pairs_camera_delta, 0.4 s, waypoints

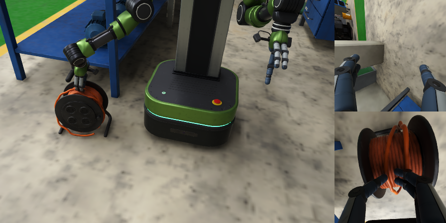R -425 -122 1390, -17 75 65, -12 63 -76, 13, tips 0 -14 145, 12 17 146, -12 16 147. L 352 -128 920, -21 96 -20, 8 23 97, 126, tips 0 75 145, 12 -74 147, -12 -74 147. Camera 1042, 7 -79 -61

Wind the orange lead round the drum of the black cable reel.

R: position x=+31 y=-7 z=-2 rotation rx=+3.6 ry=-4.3 rz=+11.0 grip=+2 thumb thumb_x=+0 thumb_y=-2 thumb_z=+1 index index_x=+0 index_y=-1 index_z=+0 middle middle_x=+0 middle_y=+0 middle_z=+0 | L: position x=+0 y=+0 z=+0
